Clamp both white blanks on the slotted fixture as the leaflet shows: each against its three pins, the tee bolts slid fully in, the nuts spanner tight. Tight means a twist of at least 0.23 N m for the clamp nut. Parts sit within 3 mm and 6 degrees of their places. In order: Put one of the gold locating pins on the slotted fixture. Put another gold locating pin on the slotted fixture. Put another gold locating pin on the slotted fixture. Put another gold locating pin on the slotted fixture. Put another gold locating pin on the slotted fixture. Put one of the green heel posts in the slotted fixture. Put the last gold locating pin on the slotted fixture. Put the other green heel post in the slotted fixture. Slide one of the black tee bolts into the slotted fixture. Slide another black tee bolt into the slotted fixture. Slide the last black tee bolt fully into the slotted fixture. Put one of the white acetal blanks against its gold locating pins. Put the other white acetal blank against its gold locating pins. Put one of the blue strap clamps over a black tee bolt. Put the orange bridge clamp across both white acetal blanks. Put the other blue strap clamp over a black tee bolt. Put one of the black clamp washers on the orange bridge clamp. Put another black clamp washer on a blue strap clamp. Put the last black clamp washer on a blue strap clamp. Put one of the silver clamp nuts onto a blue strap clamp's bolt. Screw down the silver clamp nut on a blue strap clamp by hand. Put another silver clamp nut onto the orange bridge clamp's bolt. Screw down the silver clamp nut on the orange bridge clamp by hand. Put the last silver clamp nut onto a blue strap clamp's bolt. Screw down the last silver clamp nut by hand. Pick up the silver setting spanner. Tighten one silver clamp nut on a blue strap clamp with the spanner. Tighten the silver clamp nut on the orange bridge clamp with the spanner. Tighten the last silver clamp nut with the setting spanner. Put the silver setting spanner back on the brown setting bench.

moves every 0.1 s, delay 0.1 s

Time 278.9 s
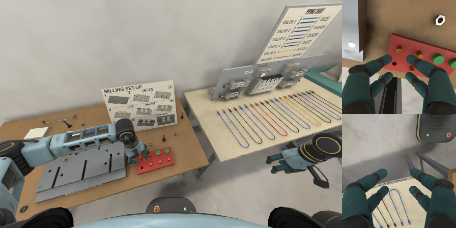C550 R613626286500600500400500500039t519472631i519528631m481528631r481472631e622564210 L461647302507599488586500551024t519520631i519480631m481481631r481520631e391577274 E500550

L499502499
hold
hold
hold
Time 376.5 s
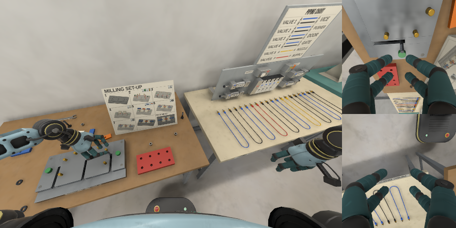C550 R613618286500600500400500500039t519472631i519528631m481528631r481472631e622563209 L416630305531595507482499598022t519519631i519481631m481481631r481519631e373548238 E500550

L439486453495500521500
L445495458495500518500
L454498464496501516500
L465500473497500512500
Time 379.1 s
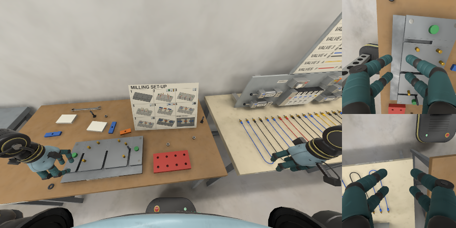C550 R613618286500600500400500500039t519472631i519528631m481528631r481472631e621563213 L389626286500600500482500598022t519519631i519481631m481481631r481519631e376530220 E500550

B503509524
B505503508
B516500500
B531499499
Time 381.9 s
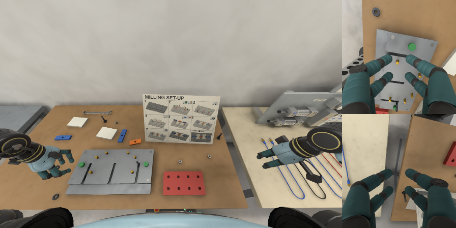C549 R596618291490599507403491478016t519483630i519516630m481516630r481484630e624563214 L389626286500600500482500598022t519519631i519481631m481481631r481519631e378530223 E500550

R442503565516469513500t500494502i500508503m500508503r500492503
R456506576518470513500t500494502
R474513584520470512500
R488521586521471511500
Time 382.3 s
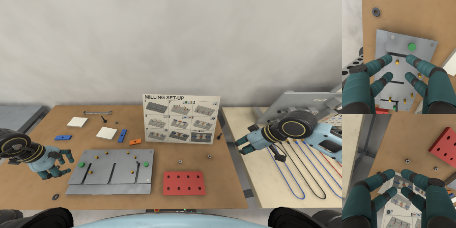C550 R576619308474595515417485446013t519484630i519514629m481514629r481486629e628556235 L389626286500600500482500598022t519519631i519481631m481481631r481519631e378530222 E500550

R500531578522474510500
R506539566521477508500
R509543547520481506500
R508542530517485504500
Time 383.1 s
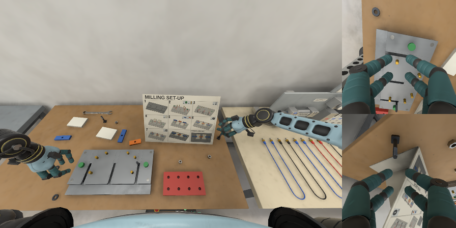C550 R574638340450582527450499413020t519482631i519518631m481518631r481482631e623554263 L389626286500600500482500598022t519519631i519481631m481481631r481519631e378530222 E500550

hold
hold
hold
R502506501500507500500
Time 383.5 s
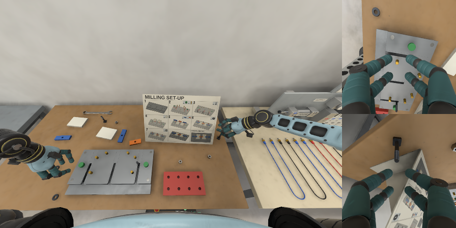C550 R574640341450582529450500413020t519482631i519518631m481518631r481482631e623554263 L389626286500600500482500598022t519519631i519481631m481481631r481519631e378530222 E500550

R504512502500513500500e500505499
R504520502500513500500e499510500
R503524501
R501526500
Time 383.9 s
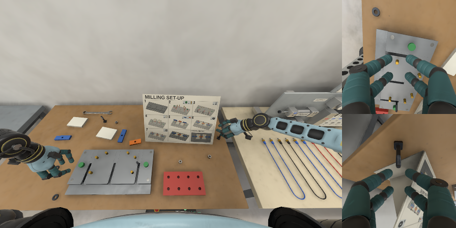C550 R575644342454582534441500419020t519482631i519518631m481518631r481482631e623556263 L389626286500600500482500598022t519519631i519481631m481481631r481519631e378530222 E500550

R501526499
R500524499
R501520499
R500513499
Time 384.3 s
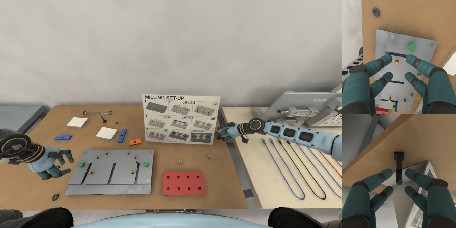C550 R576652342454582534440500420020t519482631i519518631m481518631r481482631e621560265 L389626286500600500482500598022t519519631i519481631m481481631r481519631e378530222 E500550

hold
hold
hold
hold
Rt500504500i500496500m500496500r500504500
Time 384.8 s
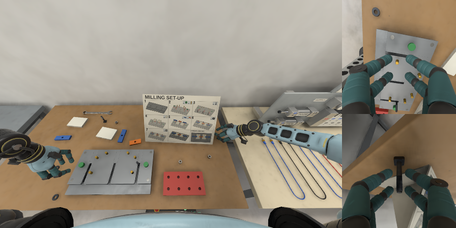C550 R576655342454582535440500420020t519482631i519518631m481518631r481482631e620561266 L389626286500600500482500598022t519519631i519481631m481481631r481519631e378530222 E500550

hold
Rt500504500i500496500m500496500r500504500
Rt500504500i500496500m500496500r500504500
Rt500504500i500496500m500496500r500504500
Rt500504500i500496500m500496500r500504500
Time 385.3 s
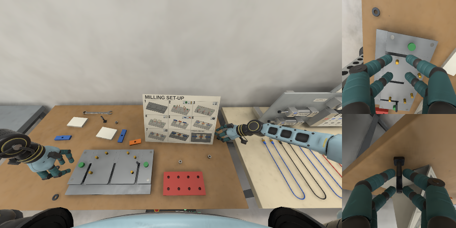C550 R576655342454582535440500420010t519487631i519513631m481513631r481487631e620561266 L389626286500600500482500598022t519519631i519481631m481481631r481519631e378530222 E500550

Rt500502499i500497499m500497499r500503499
Rt500504498i500492497m500493497r500507497
Rt500507497i500488495m500489495r500511495
Rt500507497i500488495
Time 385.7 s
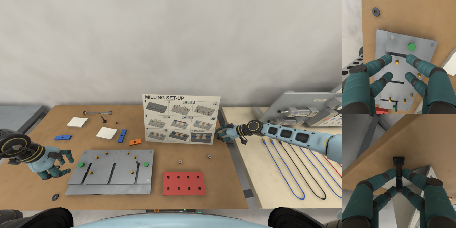C550 R576655342454582535440500420005t519489630i519511631m481508629r481492629e620561266 L389626286500600500482500598022t519519631i519481631m481481631r481519631e378530222 E500550

R500498499t500508497
R500492499m500493497r500507497
R500485499
R500476499i500488495
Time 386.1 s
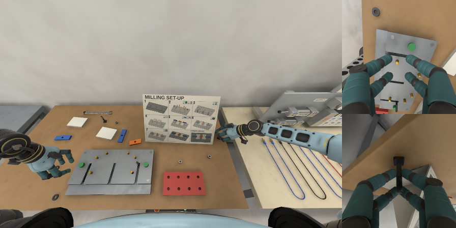C550 R576654342454582535440500420004t519490630i519511630m481506629r481494629e621561266 L389626286500600500482500598022t519519631i519481631m481481631r481519631e378530222 E500550

R500467499
R500458499e508483487
R500451499e509481483
R500449499
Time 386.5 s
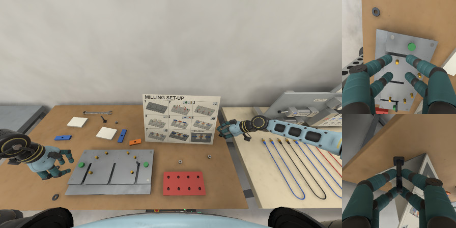C550 R576644342455582535439500420004t519490630i519511630m481506629r481494629e623557263 L389626286500600500482500598022t519519631i519481631m481481631r481519631e378530222 E500550

R500450499
R500456499
R500462499
R500471499
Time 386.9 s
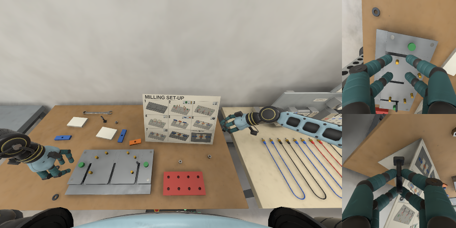C550 R576629342455582535439500420004t519490630i519511630m481506629r481494629e625553257 L389626286500600500482500598022t519519631i519481631m481481631r481519631e378530222 E500550

R500479499
hold
R499493499
hold
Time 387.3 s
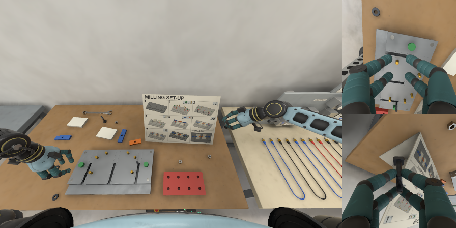C550 R576622342454582535440500420004t519490630i519511630m481506629r481494629e626552255 L389626286500600500482500598022t519519631i519481631m481481631r481519631e378530222 E500550

hold
hold
hold
B498506500
B495516500
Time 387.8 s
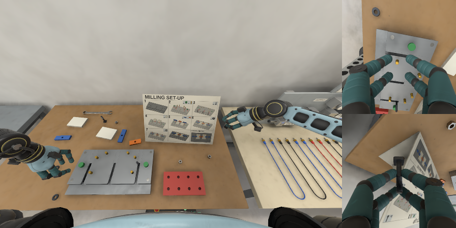C550 R575622342454582535440500420004t519490630i519511630m481506629r481494629e626552255 L389626286500600500482500598022t519519631i519481631m481481631r481519631e378530222 E500550

B492529500
B489540500
B487550500
B484556500
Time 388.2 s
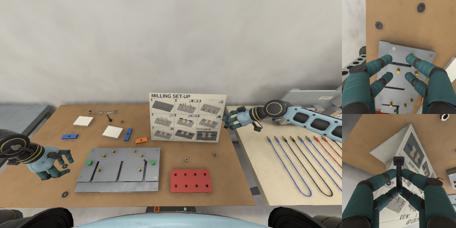C550 R574622342454582535440500420004t519490630i519511630m481506629r481494629e627552255 L388625286500600500482500598022t519519631i519481631m481481631r481519631e379530222 E500550

B483560500
B483562500
R502500499 B483562500
B484558500
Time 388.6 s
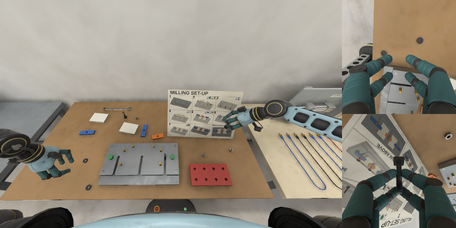C550 R576622342454582535440500420004t519490630i519511630m481506629r481494629e629552256 L389626286500600500482500598022t519519631i519481631m481481631r481519631e381530223 E500550

B485552499
B488544499
B490535500
B494523501
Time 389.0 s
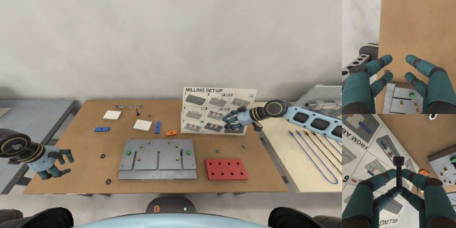C549 R576622342455582535440500420004t519490630i519511630m481506629r481494629e629552256 L390626286501600500482500598022t519519631i519481631m481481631r481519631e381530223 E500550

B497510500
hold
hold
hold
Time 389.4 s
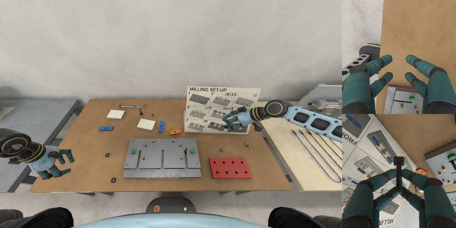C550 R576622342455582535440500420004t519490630i519511630m481506629r481494629e627552255 L390626286500600500482500598022t519519631i519481631m481481631r481519631e379530222 E500550

hold
hold
hold
hold
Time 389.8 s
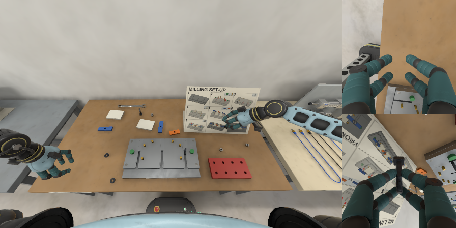C550 R576622342454582535440500420004t519490630i519511630m481506629r481494629e626552255 L389626286500600500482500598022t519519631i519481631m481481631r481519631e378530222 E500550

hold
R495500496500499500500
R487499493500498500500
R477499489500497499500
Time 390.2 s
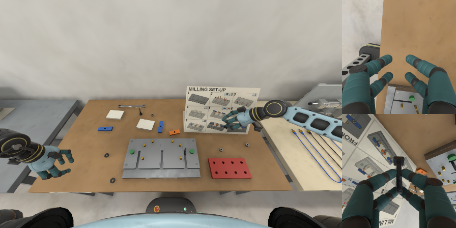C550 R575622342454582534440500420004t519490630i519511630m481506629r481494629e626552255 L389626286500600500482500598022t519519631i519481631m481481631r481519631e378530222 E500550

R469499486500496499500
R461499482500495499500
R454499479499493499500
R446499475499492500500
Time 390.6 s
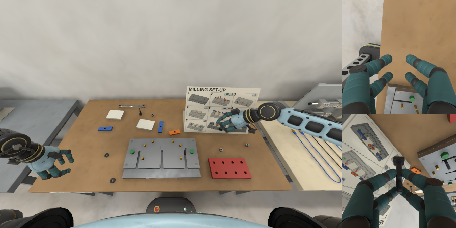C550 R565622337454583532443501418004t519490630i519511630m481506629r481494629e626552256 L389626286500600500482500598022t519519631i519481631m481481631r481519631e378530222 E500550

R441499473499491500500
R437499471500491500500e491497525
R435499470500491500500e487495529
R435499470500491499500e482494536
